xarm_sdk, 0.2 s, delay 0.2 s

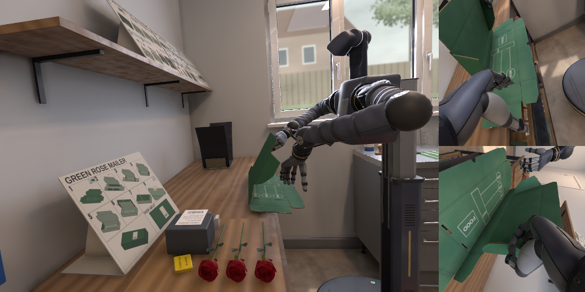R 439 -242 160, 83 1 -55, 0 100 0, 0, tips 17 37 106, 19 51 108, 6 45 63, -10 43 56, -22 42 51. L 353 205 94, 0 0 -100, -34 94 0, 90, tips 15 6 125, 21 -99 126, 4 -99 125, -13 -100 122, -28 -100 105. Base. Camera 498 1214 393, 15 -98 -13, -99 -14 -8
right.set_servo_cartesian([439.2, -241.7, 160.1, 179.7, 56.6, -180.0])
right.set_gripper_position(0)
right.move_thumb(17.2, 37.2, 106.4)
right.move_index(19.2, 50.9, 107.9)
right.move_middle(6.4, 44.7, 62.7)
right.move_ring(-10.1, 43.5, 55.6)
right.move_little(-22.0, 41.7, 50.7)
left.set_servo_cartesian([353.2, 204.6, 94.0, 179.8, 0.0, -160.0])
left.set_gripper_position(794)
left.move_thumb(14.8, 5.7, 124.7)
left.move_index(21.3, -99.0, 125.9)
left.move_middle(3.7, -98.9, 125.5)
left.move_ring(-12.5, -100.1, 121.6)
left.move_little(-27.7, -99.7, 104.8)
base.move(0.0, 0.0, 0.0)

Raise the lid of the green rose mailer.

right.set_servo_cartesian([503.1, -243.3, 186.5, 180.1, 48.6, -180.0])
right.move_thumb(19.5, 52.2, 96.9)
right.move_index(23.3, 35.1, 95.4)
right.move_ring(-10.3, 43.7, 55.4)
right.move_little(-21.4, 41.0, 51.5)
left.set_servo_cartesian([353.2, 204.9, 93.9, 179.8, 0.0, -160.0])
left.set_gripper_position(792)
left.move_thumb(14.8, 5.3, 124.8)
left.move_little(-27.7, -99.8, 104.9)
